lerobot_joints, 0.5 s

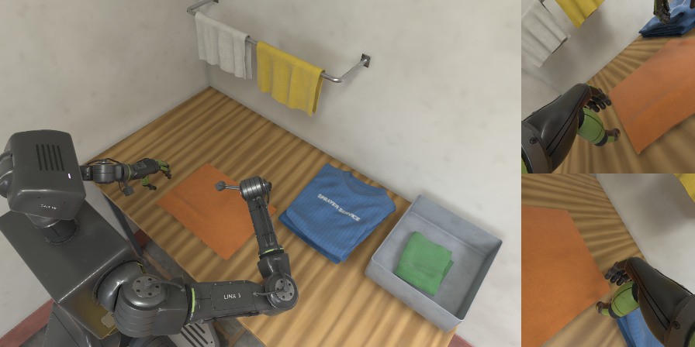R joints 60 34 -61 100 52 -72 24, 527 -87 924, -3 -3 -100, 84 55 -4, 49, tips 15 15 125, 21 79 125, 4 79 126, -12 80 122, -28 82 109. L joints -10 64 -17 143 11 -59 56, 378 241 906, 29 -5 -96, -95 12 -29, 50, tips 14 -14 124, 21 -79 125, 4 -79 125, -13 -80 122, -28 -82 110. Torso joints 435. Base. Camera 4 -577 1924, 48 43 -76, 66 -75 0
{"right_j1.pos": 59.6, "right_j2.pos": 34.0, "right_j3.pos": -61.5, "right_j4.pos": 100.0, "right_j5.pos": 52.4, "right_j6.pos": -71.8, "right_j7.pos": 24.2, "right_grip.pos": 51, "right_thumb_x.pos": 14.8, "right_thumb_y.pos": 14.9, "right_thumb_z.pos": 124.6, "right_index_x.pos": 21.2, "right_index_y.pos": 78.9, "right_index_z.pos": 125.4, "right_middle_x.pos": 3.9, "right_middle_y.pos": 79.2, "right_middle_z.pos": 125.6, "right_ring_x.pos": -12.5, "right_ring_y.pos": 79.7, "right_ring_z.pos": 121.6, "right_little_x.pos": -27.6, "right_little_y.pos": 81.9, "right_little_z.pos": 109.2, "left_j1.pos": -10.0, "left_j2.pos": 64.1, "left_j3.pos": -16.8, "left_j4.pos": 142.9, "left_j5.pos": 11.3, "left_j6.pos": -58.6, "left_j7.pos": 56.0, "left_grip.pos": 52, "left_thumb_x.pos": 14.4, "left_thumb_y.pos": -14.3, "left_thumb_z.pos": 124.1, "left_index_x.pos": 21.2, "left_index_y.pos": -79.3, "left_index_z.pos": 125.2, "left_middle_x.pos": 3.8, "left_middle_y.pos": -79.5, "left_middle_z.pos": 125.2, "left_ring_x.pos": -12.7, "left_ring_y.pos": -79.7, "left_ring_z.pos": 121.7, "left_little_x.pos": -27.8, "left_little_y.pos": -81.9, "left_little_z.pos": 109.5, "t1.pos": 435.1, "forward.pos": 0.0, "left.pos": 0.0, "turn_left.pos": 0.0}

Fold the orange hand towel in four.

{"right_j1.pos": 57.1, "right_j2.pos": 35.3, "right_j3.pos": -60.9, "right_j4.pos": 111.7, "right_j5.pos": 41.5, "right_j6.pos": -81.1, "right_j7.pos": 45.4, "right_grip.pos": 58, "right_thumb_x.pos": 14.7, "right_thumb_y.pos": 11.3, "right_thumb_z.pos": 124.6, "right_index_x.pos": 21.2, "right_index_y.pos": 82.1, "right_index_z.pos": 125.4, "right_middle_x.pos": 3.8, "right_middle_y.pos": 82.9, "right_middle_z.pos": 125.6, "right_ring_x.pos": -12.5, "right_ring_y.pos": 83.4, "right_ring_z.pos": 121.6, "right_little_x.pos": -27.6, "right_little_y.pos": 85.3, "right_little_z.pos": 109.1, "left_j1.pos": 18.1, "left_j2.pos": 56.2, "left_j3.pos": -26.3, "left_j4.pos": 134.0, "left_j5.pos": 32.6, "left_j6.pos": -75.3, "left_j7.pos": 43.9, "left_grip.pos": 58, "left_thumb_x.pos": 15.2, "left_thumb_y.pos": -10.9, "left_thumb_z.pos": 124.1, "left_index_x.pos": 21.2, "left_index_y.pos": -81.6, "left_index_z.pos": 125.2, "left_middle_x.pos": 3.8, "left_middle_y.pos": -81.8, "left_middle_z.pos": 125.2, "left_ring_x.pos": -12.7, "left_ring_y.pos": -83.4, "left_ring_z.pos": 121.7, "left_little_x.pos": -27.8, "left_little_y.pos": -84.3, "left_little_z.pos": 109.5, "t1.pos": 435.1, "forward.pos": -0.1, "left.pos": -0.1, "turn_left.pos": 0.0}
